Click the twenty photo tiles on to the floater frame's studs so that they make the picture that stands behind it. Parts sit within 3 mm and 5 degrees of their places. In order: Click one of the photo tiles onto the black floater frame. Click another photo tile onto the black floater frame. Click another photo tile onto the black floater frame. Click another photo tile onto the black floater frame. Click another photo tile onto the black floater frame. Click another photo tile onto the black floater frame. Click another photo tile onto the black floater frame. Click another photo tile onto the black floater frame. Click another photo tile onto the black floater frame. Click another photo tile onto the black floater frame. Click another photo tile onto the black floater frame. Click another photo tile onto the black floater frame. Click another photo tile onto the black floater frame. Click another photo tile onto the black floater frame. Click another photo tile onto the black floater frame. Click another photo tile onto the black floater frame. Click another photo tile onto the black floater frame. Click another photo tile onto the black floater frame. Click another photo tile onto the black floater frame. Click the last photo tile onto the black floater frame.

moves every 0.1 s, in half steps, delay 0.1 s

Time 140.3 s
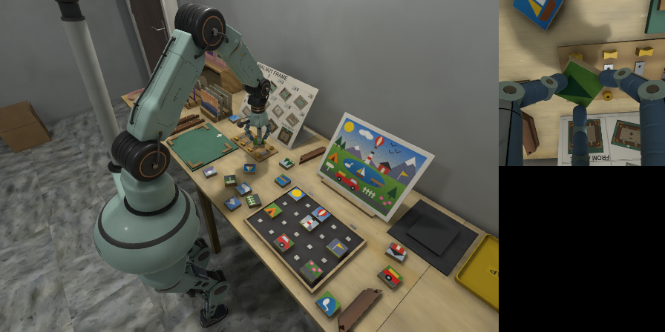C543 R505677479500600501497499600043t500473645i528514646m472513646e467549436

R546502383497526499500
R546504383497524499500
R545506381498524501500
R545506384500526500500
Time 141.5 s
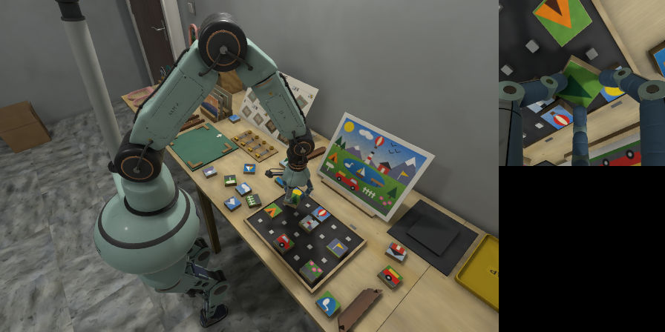C543 R534682401500600501552499586043t500473645i528514646m472513646e485548399

R545510381497526499500
R545512381497526499500
R545512384497524499500
R540510395500522500500
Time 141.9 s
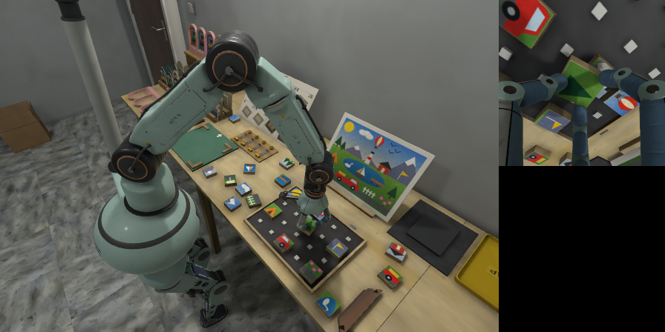C543 R543684375500600500567500574043t500473645i528514646m472513646e491554386

R535508409500520500500
R527506431497514499500
R519504454497510499500
R511502474499506498500
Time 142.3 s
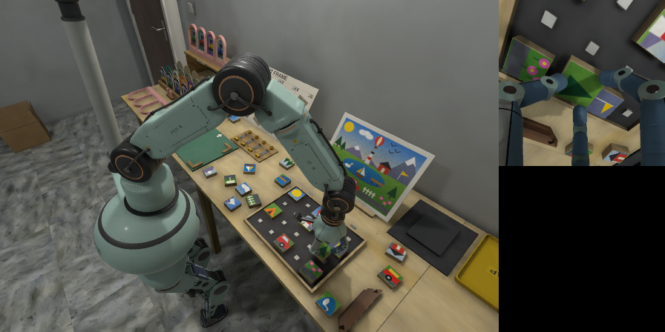C543 R551686355499600500577500564043t500473645i528514646m472513646e495561375

R506502486
hold
hold
hold
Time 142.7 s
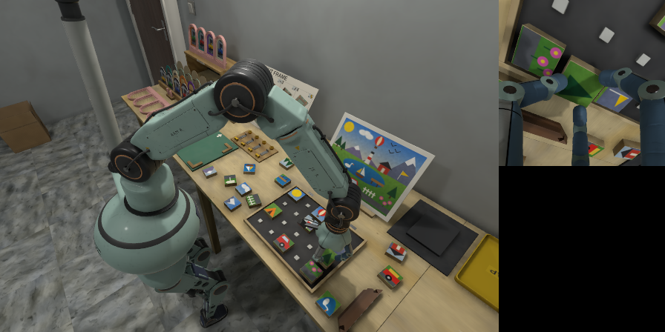C543 R552687351500600500579500562043t500473645i528514646m472513646e496562373

R499508503
R500516504
R501516502
R500512500
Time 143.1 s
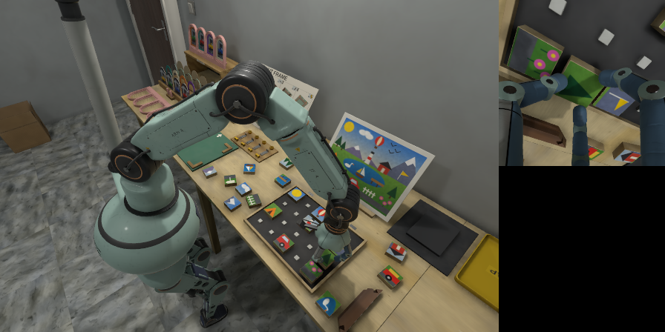C543 R552689351500600500579500562043t500473645i528514646m472513646e496563373

R500512500
R500514500
R500516500
R500518500
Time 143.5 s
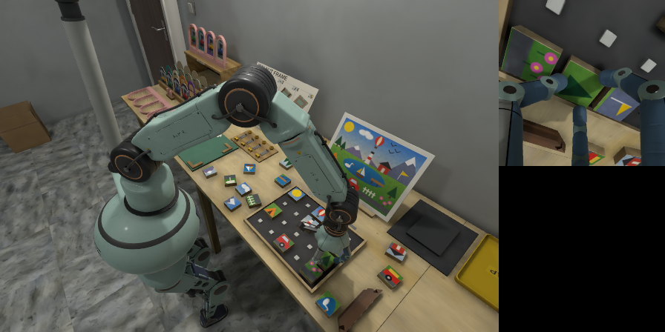C543 R552692351500600500579500562043t500473645i528514646m472513646e497565372

R500520500
R500526500
hold
hold
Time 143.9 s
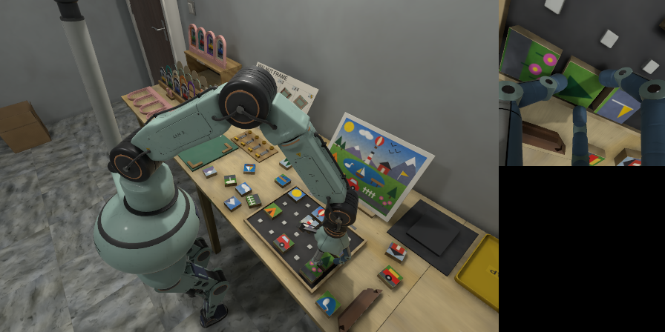C543 R552692351501600500579500562044t500473644i528514645m472513646e498566372

R499514503
R499504503
R498498501
R498494501
hold
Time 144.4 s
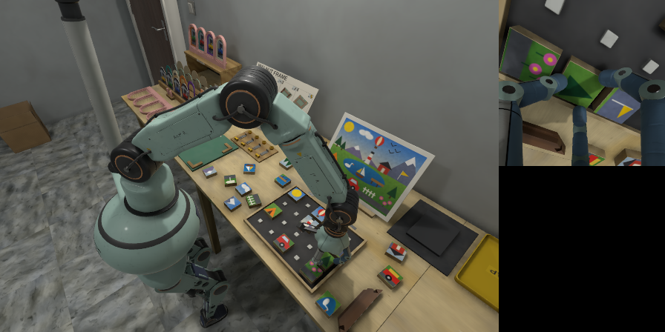C543 R552692351500600500579500562043t500473645i528514646m472513646e498565372

R501494502
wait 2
Ri490497497
Rt500499500i494499499m508499498
R500494500t500492501i502504500m500504500
Rt500487502i508508501m494507501
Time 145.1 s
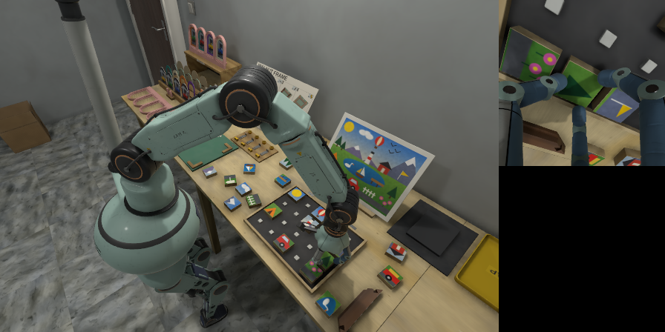C543 R552692351500600500579500562043t500473645i527513646m471512646e498565373

Rt500488502i509508501m492508501
Rt500493501
Rt500497500i503502500
Rm499501500
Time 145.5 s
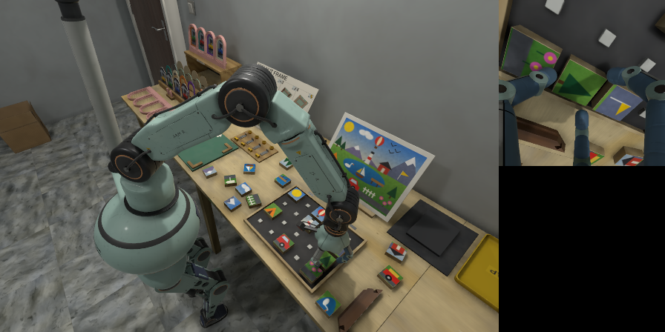C543 R552691351500600500579500562065t500460647i535520647m465520647e497565373

hold
R500498500
R500492500
R500480500
R499472498500504500500
R497474486500522500500
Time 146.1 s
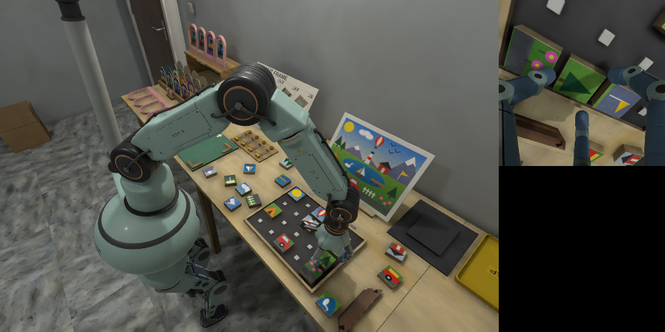C543 R552689351500600500579500562066t500459647i535520647m465521647e497563373

R496480471501542502500
R495484457501558502500
R494486451500568500500
R493490449500570500500
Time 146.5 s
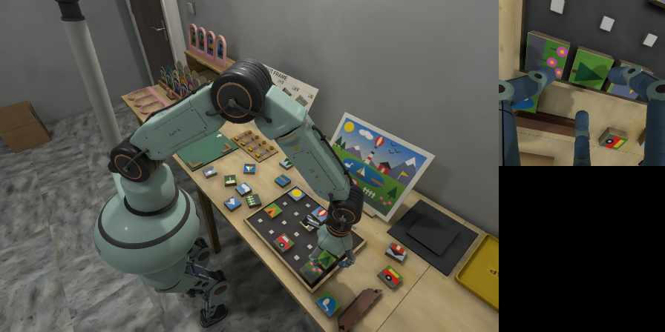C543 R552684346500600500593500537066t500459647i535520647m465521647e494561370

R493496449500570500500
R493500449500570500500
R492502447500572500500
R493504449500572500500
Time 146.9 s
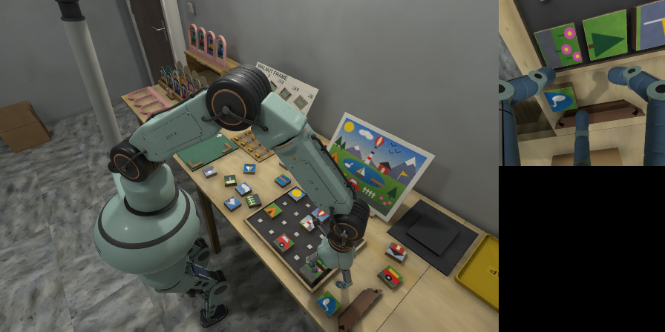C543 R550683335500600500599500484066t500459647i535520647m465521647e493562364

R494506451500572500500
R493512456500564500500
R495514462500554500500
R496514471500540500500
